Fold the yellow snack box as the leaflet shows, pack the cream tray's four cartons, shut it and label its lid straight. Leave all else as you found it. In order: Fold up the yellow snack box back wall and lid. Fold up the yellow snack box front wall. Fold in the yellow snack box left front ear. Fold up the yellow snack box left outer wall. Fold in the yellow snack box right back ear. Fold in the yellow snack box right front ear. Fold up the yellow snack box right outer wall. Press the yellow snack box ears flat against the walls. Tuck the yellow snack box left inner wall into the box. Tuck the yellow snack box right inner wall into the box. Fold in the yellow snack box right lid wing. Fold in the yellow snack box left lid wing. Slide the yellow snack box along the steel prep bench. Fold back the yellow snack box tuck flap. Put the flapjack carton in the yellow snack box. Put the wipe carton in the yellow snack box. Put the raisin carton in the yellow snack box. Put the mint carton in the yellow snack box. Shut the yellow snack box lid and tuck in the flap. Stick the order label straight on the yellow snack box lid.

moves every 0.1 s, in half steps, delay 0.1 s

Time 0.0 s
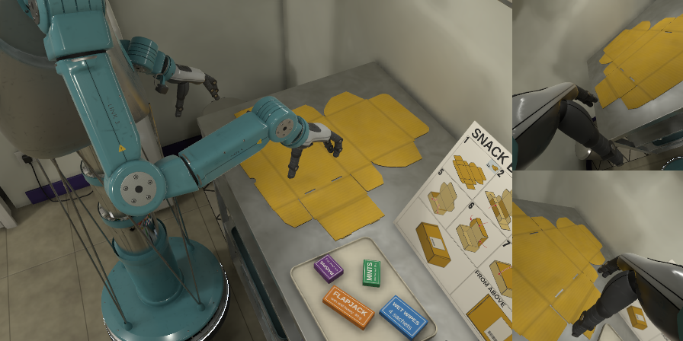C547 R516695438500600500583500555096t515488623i521606624m504606625e436646384 L443702506500600500417500445096t515512623i521394624m504394625e356658523

hold
B496498496
B485493487
B471487475
B459483464
B451480458
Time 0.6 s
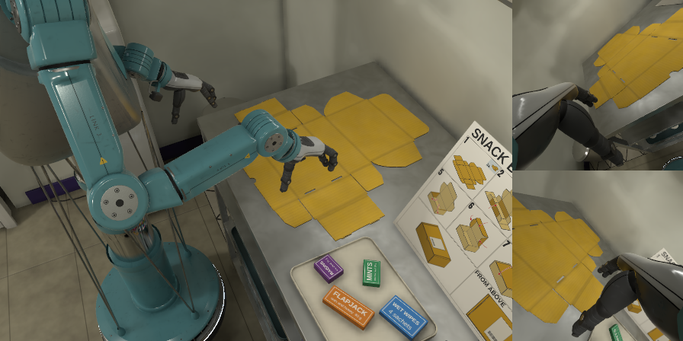C547 R509695424500600500586500551096t515488623i521606624m504606625e429646377 L441703496500600500414500449096t515512623i521394624m504394625e354658519

B449479456
B452480458
B460483465
B472488476
B487494488
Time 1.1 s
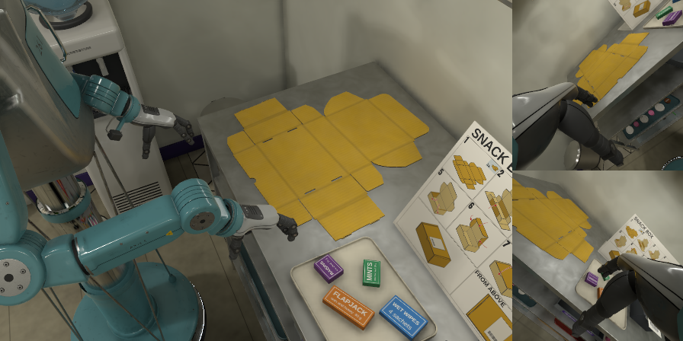C547 R484695382500600500593500537096t515488623i521606624m504606625e398646348 L427702464500600500407500462096t515512623i521394624m504394625e346658500

hold
hold
hold
hold
hold
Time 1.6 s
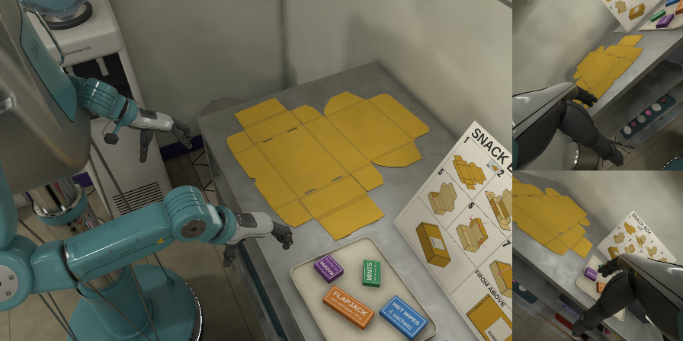C547 R483695381500600500593500536096t515488623i521606624m504606625e393646345 L427702462500600500407500464096t515512623i521394624m504394625e345658498

hold
hold
R509498537500486500500t500504501i500497501m500496500 L518494539500512500500
R514498571500470500500t500509501i500491501m500491500 L533490577500526500500
R519496590500464500500t500511501i500489501m500488500 L542488602500530500500
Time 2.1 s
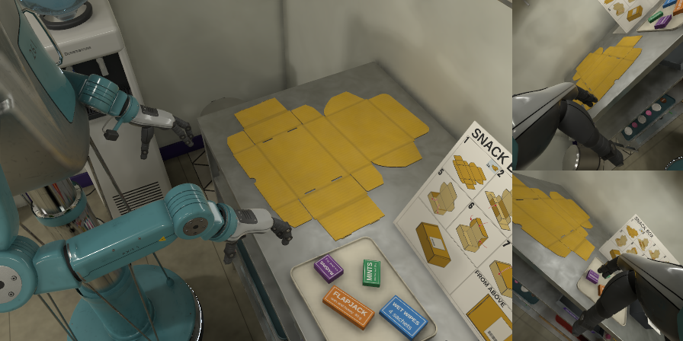C547 R484694385500600500590500543096t515490624i521604625m504604625e395646345 L429702467500600500405500469096t515512623i521394624m504394625e345658500

R520498592500464500500t500512500i500488500m500488500 L542488602500530500500
R519496588500464500500t500512500i500489500m500488500 L541486598500530500500
R518496586500464500500t500512500i500489500m500488500 L541484596498530500500e527464601
R518496586502466500500t500514500i500488500m500488500 L541486598498530500500
R519498590502466502500t500513500i500489500m500488500 L541488598500532500500
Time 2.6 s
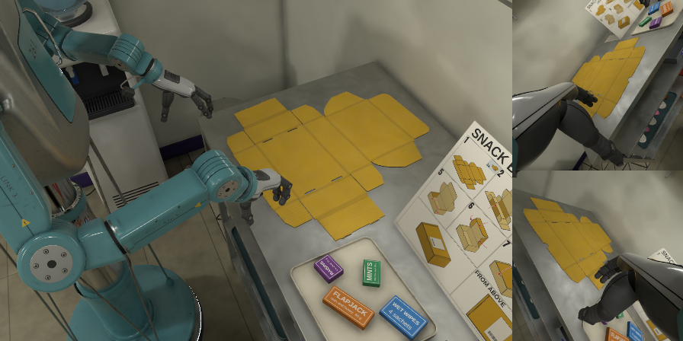C547 R488694408500600499572500570062t515508624i521585626m504585625e410646352 L439698493500600500400500497096t515512623i521394624m504394625e351653525

R519496588500464500500t500511500i500489500m500488500 L541488598500532500500
R519496586500464500500t500502500i500498500m500499500 L541488596498530500500
R518496586500464500500t501511498i500492499m500496499 L541488596498530500500
R518496582502466500500t500501500i500497500m500498500 L541486596498530500500
R512496553502480500500t500505499i500494499m500496499 L541486598500530500500
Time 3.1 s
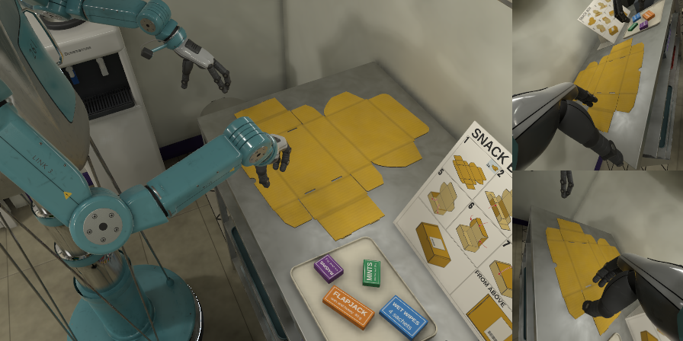C547 R493693431500600499546501589036t516522624i521573625m504575625e425645366 L450695519500600500403500525096t515512623i521394624m504394625e358639546

Rt501514497i500489498m500493499 L538488591500528500500
R500500500500500500500t500501500i500499500m500499500 L523490555500518500500
R500500498t499496501i500504501 L507496517
Rt499491502
hold
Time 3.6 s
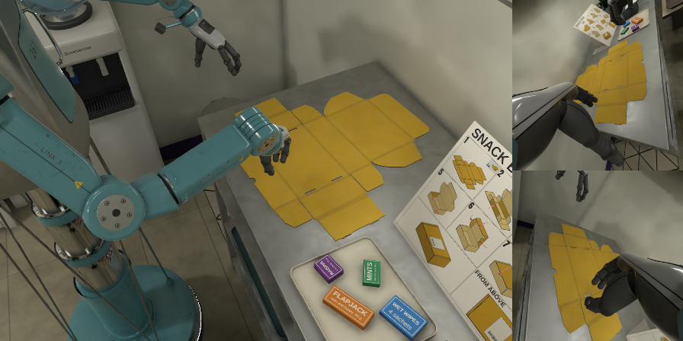C547 R494693436500600500540500591030t515525624i521570625m504571625e429643371 L456693534499600500409499540096t515512623i521394624m504394625e366631552

Ri500501500
L500500498
L500498498
Re498508502 Le498504502
hold
Re502514500 Le497510507
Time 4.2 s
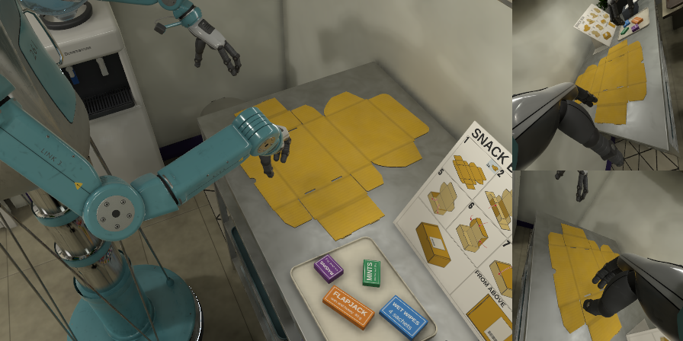C547 R494693436500600500541500591034t515522624i521572625m504572625e429644372 L456693534499600500408499540096t515512623i521394624m504394625e366631552

hold
R500498500e503518495 Le498514509
Re505518495 Le498514509
Re505522495 Le498518509
Re507520497 Le498516509
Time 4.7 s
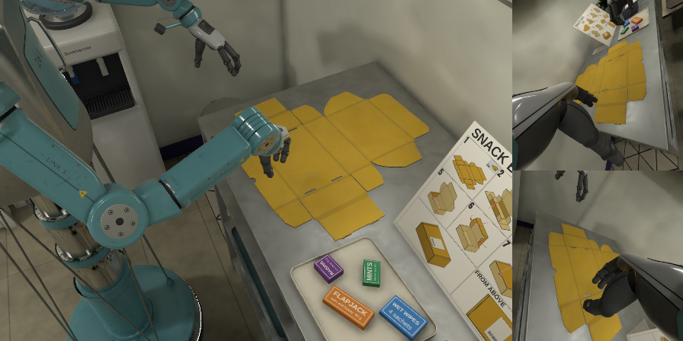C547 R494693436500600500541500591034t515522624i521572625m504572625e430648371 L456693534499600500408499540096t515512623i521394624m504394625e365634553

Re507524497 Le498520511
Re507526495 L500498500e498522511
Re509528494 Le498522513
Re509530496 Le500524512
Re511532496 Le500526512
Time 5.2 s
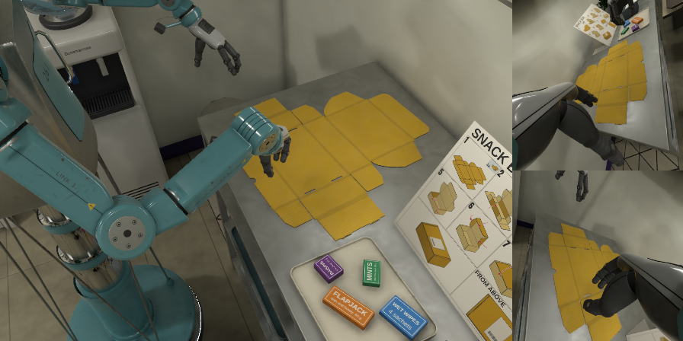C547 R494693436500600500541500591034t515522624i521572625m504572625e432654370 L456693534500600500408499540096t515512623i521394624m504394625e365639556

Re513532495 Le500526512
Re514532497 Le500526512
Re514532497 Le502528512
Re516532499 Le502528512
Re516532499 Le502528512
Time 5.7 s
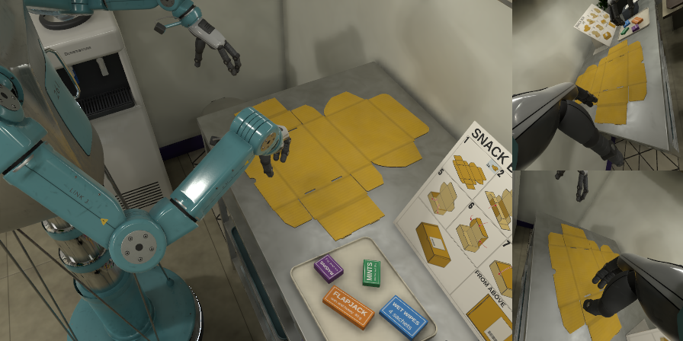C547 R494693436500600500541500591034t515522624i521572625m504572625e435663369 L456693534500600500408499540096t515512623i521394624m504394625e365646559

R500498500e516532499 Le504528511
Re516532501 Le504528511
Re518532501 Le504526511
Re518532501 Le506528511
Re521532502 Le506528511
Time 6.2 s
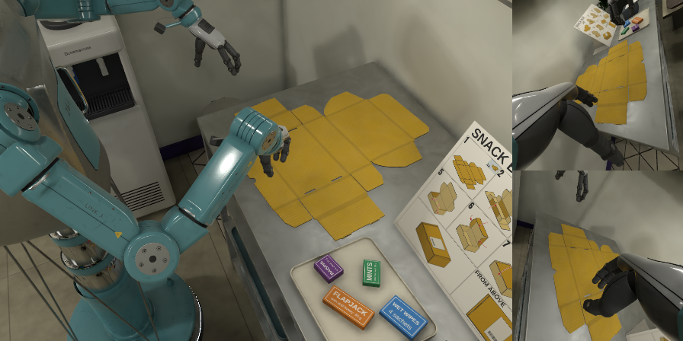C547 R494692436500600500541500591034t515522624i521572625m504572625e439672368 L456693534500600500408499540096t515512623i521394624m504394625e367653562

Re521532502 Le508528511
Re521530504 Le508528511
Re521530504 Le508528511
Re521530504 Le510528510
Re523530504 Le510530510
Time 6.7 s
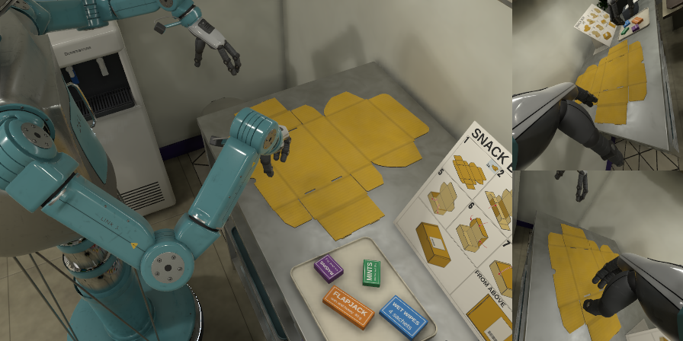C547 R494692436500600500541500591034t515522624i521572625m504572625e444680369 L456692534500600500408500540096t515512623i521394624m504394625e369661565

Re523530506 Le512530510
Re524530508 Le512528510
Re524528508 Le512528510
Re526526507 Le512528510
Re526526507 Le514528510
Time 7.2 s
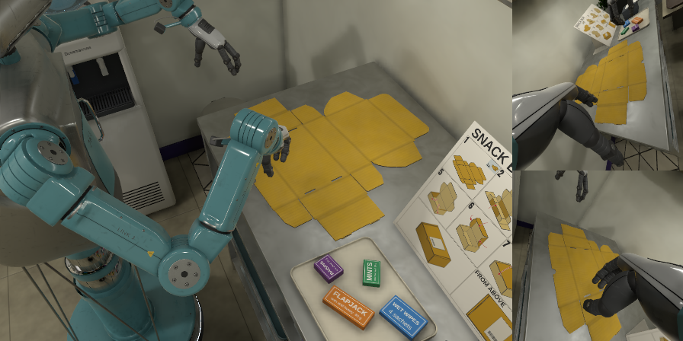C547 R494692436500600500541500591034t515522624i521572625m504572625e450688371 L456692534500600500408500540096t515512623i521394624m504394625e372668568

R500502500e526526509 Le514528510
Re526526509 Le516528509
Re527526511 Le516528509
Re529524511 L500500500e518528509
Re529522511 Le518528509
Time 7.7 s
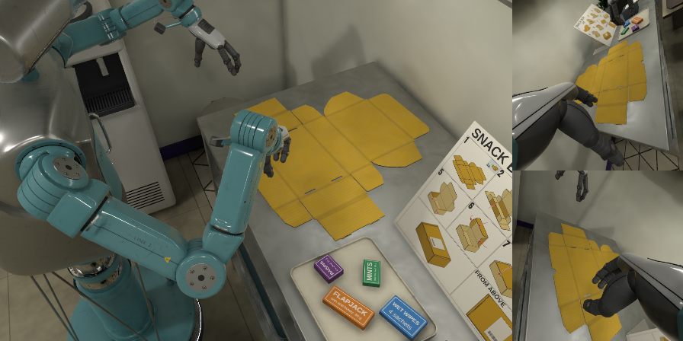C547 R494693436500600500541500591034t515522624i521572625m504572625e457695373 L456692534500600500408500540096t515512623i521394624m504394625e376676570

Re524520510 Le516524507
Re520516510 Le513520506
R500502500e516514509 L500502500e511516504
Re516512507 Le511516504
Re513510506 Le509514504
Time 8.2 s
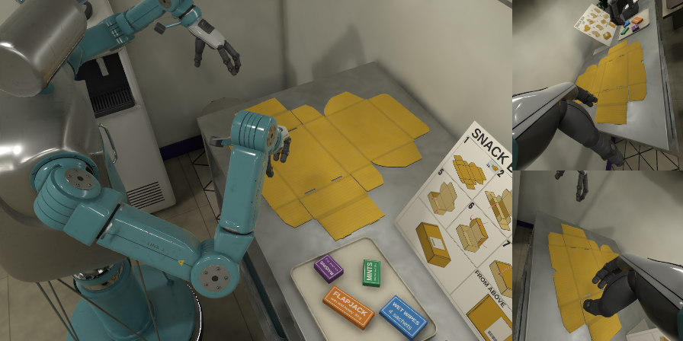C547 R494693436500600500541500591034t515522624i521572625m504572625e463699376 L456693534500600500408500540096t515512623i521394624m504394625e380681572

Re513508506 Le509512502
hold
R500502500e507506505 Le505508503
Re507506503
hold
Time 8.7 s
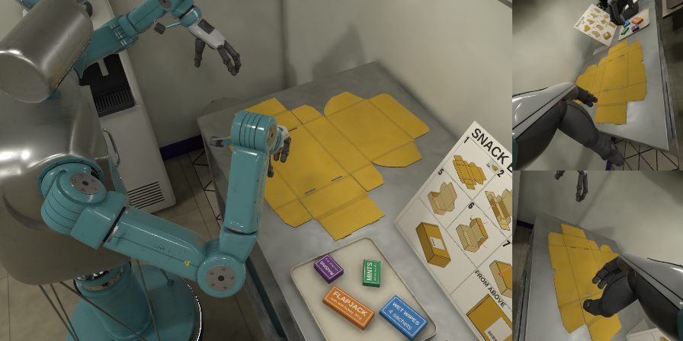C547 R494693436500600500541500591034t515522624i521572625m504572625e466701377 L456693534500600500408500540096t515512623i521394624m504394625e382684573

hold
hold
hold
hold
hold
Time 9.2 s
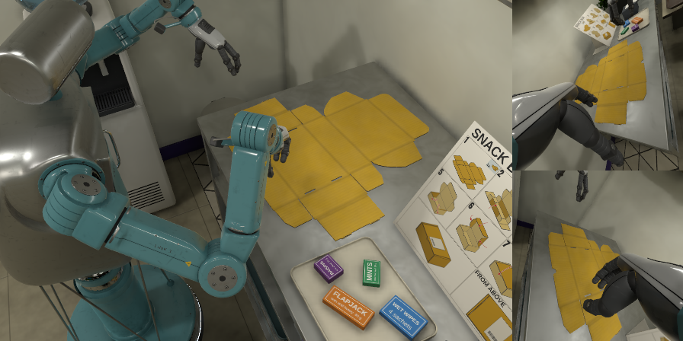C547 R494693436500600500541500591034t515522624i521572625m504572625e466702377 L456693534499600500408499540096t515512623i521394624m504394625e383684573

hold
E508492
E527469
E551443
E565427
E560433
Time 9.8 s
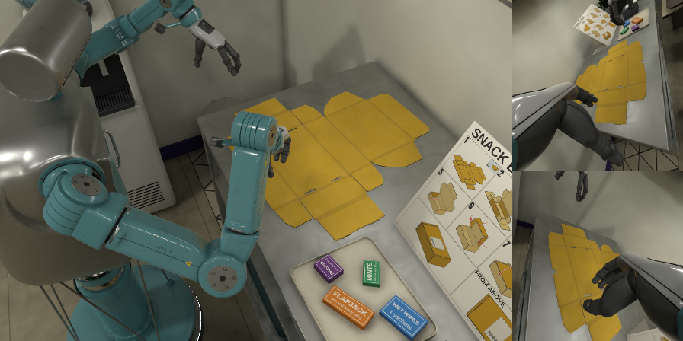C547 R494693436500600500541500591034t515522624i521572625m504572625e466702377 L456693534499600500408499540096t515512623i521394624m504394625e383684573

E539456
hold
hold
hold
hold
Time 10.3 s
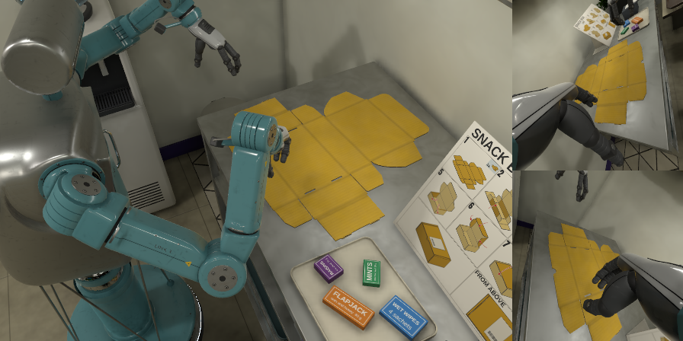C547 R494693436500600500541500591034t515522624i521572625m504572625e466702377 L456693534499600500408499540096t515512623i521394624m504394625e383684573

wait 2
Lt501500500i500499500
Lt524485503i501491496m500495499
Lt552455494i502480490m500483497
Lt559426475i505465475m500470490
Lt531410456i505468474m500462481
Lt496424457i504481482m500470481
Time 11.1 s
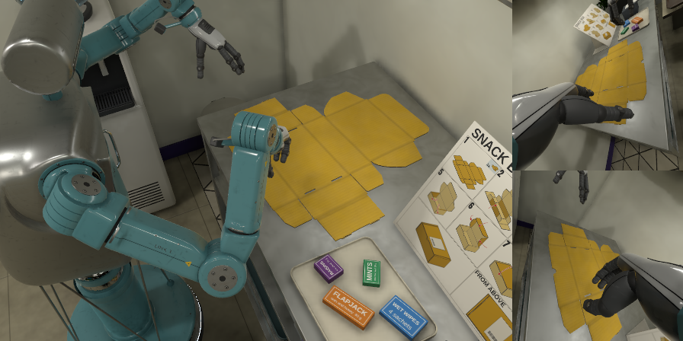C547 R494693436500600500541500591034t515522624i521572625m504572625e466702377 L456693534499600500408499540075t574461612i524370611m504371620e383684573

Lt480453472m500485488
Lt482479487i501496495m500494493
Lt490492495
R512504501498496498500 L508506501502498504500t494496498
R548518504495484491500e507476475 L530520506504494517500
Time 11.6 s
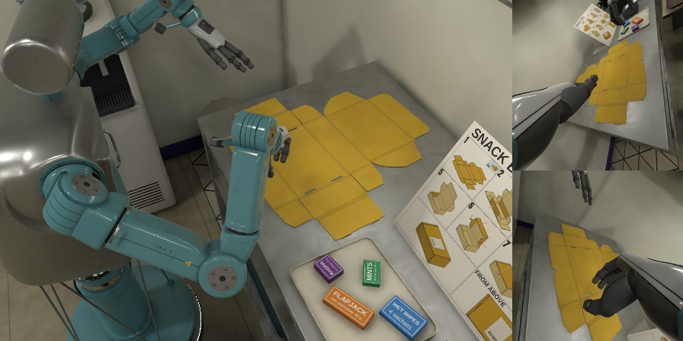C547 R494693436500600500540500592034t515522624i521572625m504572625e466702377 L456693534499600500408499540029t559398575i527360601m504347602e383684573

R582532504490474485500e512460463 L553532512509488527500
R601540500488472482500e514466484 L563538514512486532500i500497496
R600540502488470480500 L563538513512486534500
R600538504488470480500 L563540513512486534500
R600538502488470480500 L561544513512486532500
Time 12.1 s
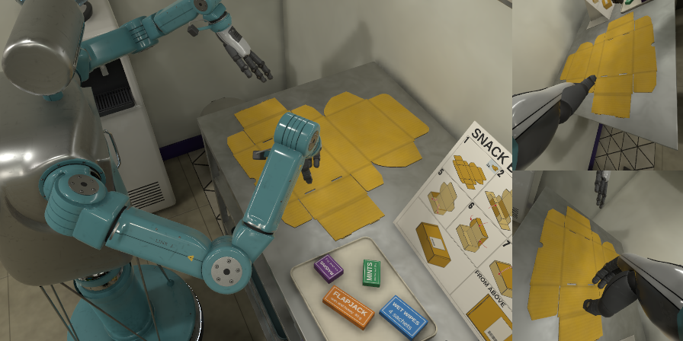C547 R517701437514599492518506598035t515522624i521572625m504572625e469695374 L469701537473596506409472529028t556396574i526360601m504347602e399682565

R600540502488470480500 L557554513511488527500
R598540502488470478500 L549564514510492521500
R596540503488472478500 L533570512507496511500
R590542503490474483500 L517562508
R576548503493482487500 L505538505
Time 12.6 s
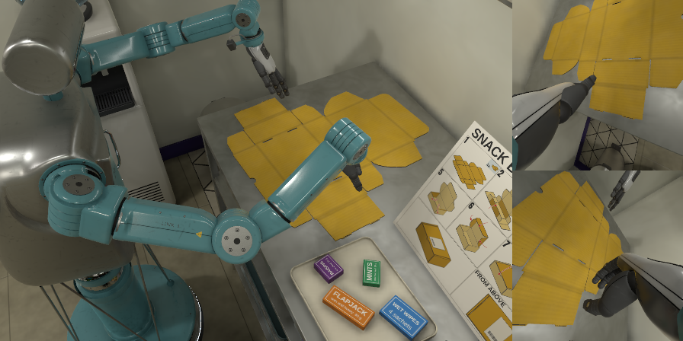C547 R543712437533594488494515599035t515522624i521572625m504572625e474687385 L480717540453588510414452519028t556396574i526360601m504347602e414679553

R560552503495488491500
R542550501 L500502500500500500500
R530544502498498496500
R522536501
R512520501
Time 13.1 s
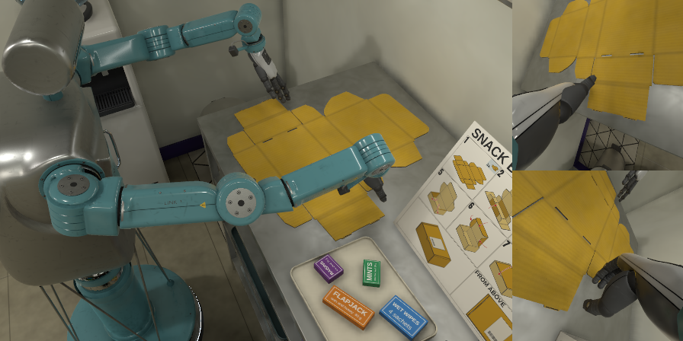C547 R556724437538592488487518598035t515522624i521572625m504572625e477677399 L481720541454588510414453519028t556396574i526360601m504347602e414682552

hold
hold
hold
hold
R500510500e499492510 L500508500
R500520498e498490514 L500518500
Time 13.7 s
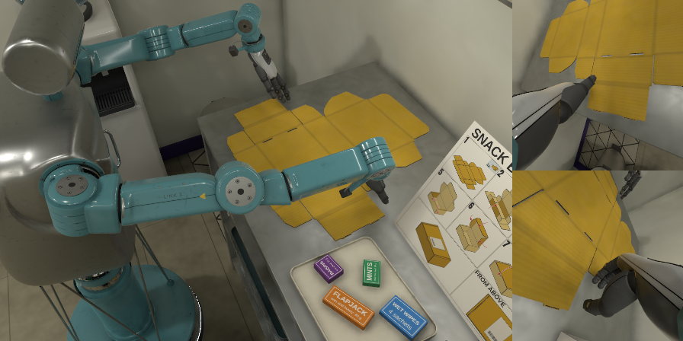C547 R557725438539592488487518598035t515522624i521572625m504572625e477673404 L481720541454588510414453519028t556396574i526360601m504347602e414682552

R498522500e500506504 L500522500
R498520500e499524492 L500520500
R498514500 L500514500
R498514498
Ri501503501 L502504500
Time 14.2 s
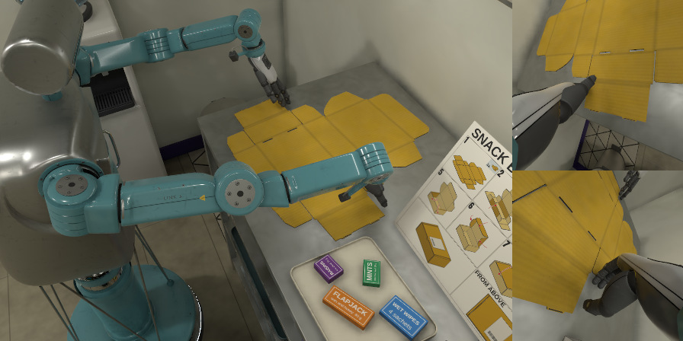C547 R557728438539591489487517598033t515522624i520570625m504572625e476674404 L481724541454588510414453519028t556396574i526360601m504347601e414684552

Lm501500501
Ri501504501
R497512494i501505501 L495504495m501501502
R488514486 L485504490m500500501
R472514483i502506501 L471504487
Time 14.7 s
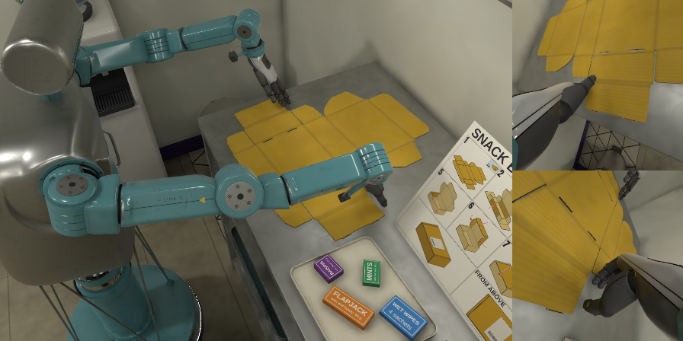C547 R557728438539591489487517598033t515522624i520569625m504572625e476676403 L480724541455589510413454519028t556396574i526360601m504346602e413684553

R454514480498502502500 L461502489500502504500m502500500
R444514483e476568427 L456502495500504504500
R439514487498504504500 L456502499
R441514487 L458502499500504502500
R443514487498502504500i502505501 L460502499500504502500m501502503
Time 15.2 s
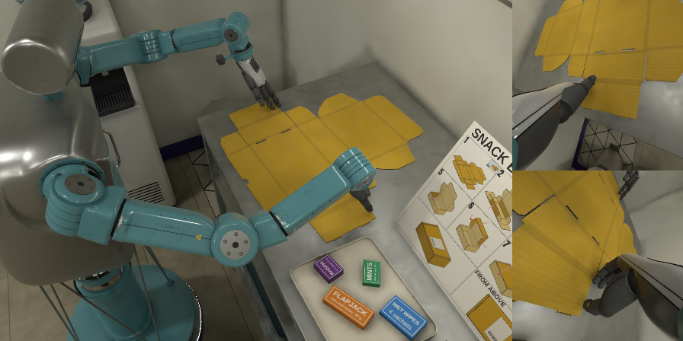C547 R546728434539591489490517598034t515522624i521571625m504572625e472694385 L471724538455589511414454521030t556396574i526360601m504344599e406687558

R443514489496502504500 L460502499500504502500m501503503
R441514489496504504500 L460502499500504504500
R441514489 L460502501500504504500m501503503
R443514489498502504500 L460502501m501505505
R443514489498504504500 L460502499500504502500
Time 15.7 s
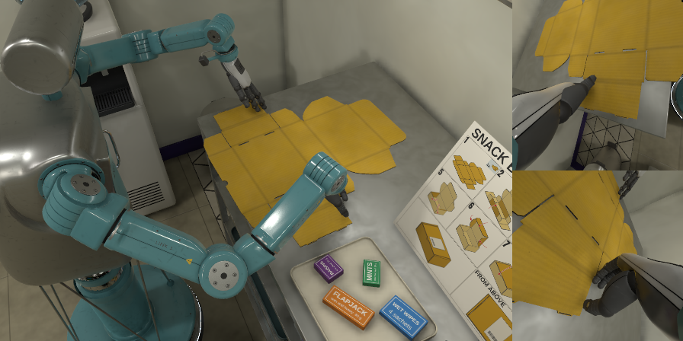C547 R532728432539591487493517598034t515522624i521572625m504572625e465702374 L460724538456589513415454524029t556396574i526360601m505345599e398690563

R441514487 L460502499m500505506
R441514487498502504500i503505501 L460502499500504504500m500505505e472496519
R443514489496502504500i503505502 L460502499500504504500m500504505
R443514489496504504500 L460502499
R441514489 L460504499500504504500m501504505
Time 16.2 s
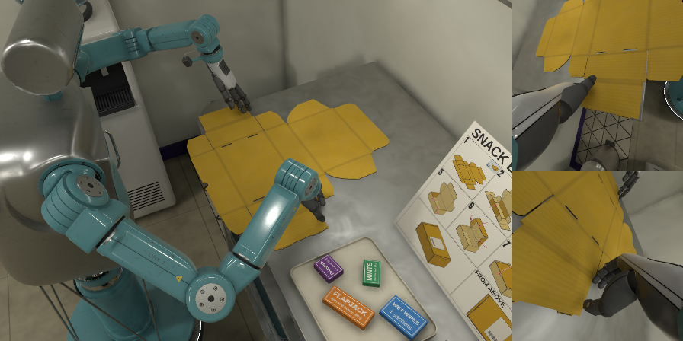C547 R518728429538591486496517599035t515522624i521572625m504572625e459706365 L450724538456589514415454527028t556396574i526360601m504348603e389690568

R449516490498502504500 L466504500m501503504
R468516494 L482502500502502504500
R486516496496500504500i502504500 Lm501503503
L500504500m501504504
Lm501504503
